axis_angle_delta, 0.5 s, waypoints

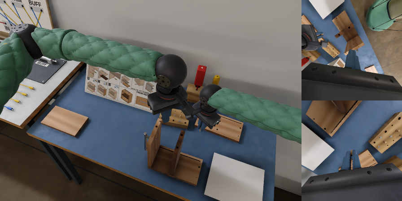R 750 -226 132, 1 0 -100, 51 86 0, 6. L 591 -104 342, 0 0 -100, -71 71 0, 0. Base. Camera 181 -216 931, 60 24 -76, 37 -93 0

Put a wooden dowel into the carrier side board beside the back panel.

right position: -9.2 -5.9 -2.3; rotation: -0.65 0.76 -0.01 0.4; gripper: 0.0
left position: 0.0 0.0 0.0
base: 0.0 0.0 0.0
